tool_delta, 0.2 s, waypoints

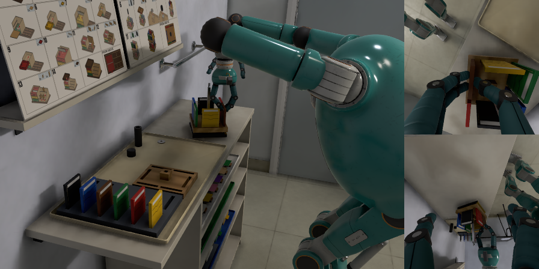R 116 438 1672, -16 82 -54, 95 -1 -30, 126, tips 0 -75 146, 12 74 147, -12 74 147. L 95 496 1403, 3 100 -2, -99 3 -14, 3, tips 0 10 145, 12 -10 147, -12 -10 146. Base. Camera 611, 1 40 92, 100 -3 0

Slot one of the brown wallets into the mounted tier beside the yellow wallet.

R500500500500501501500 L500500500500499501502t500502500i500498500m500498500 B500500500
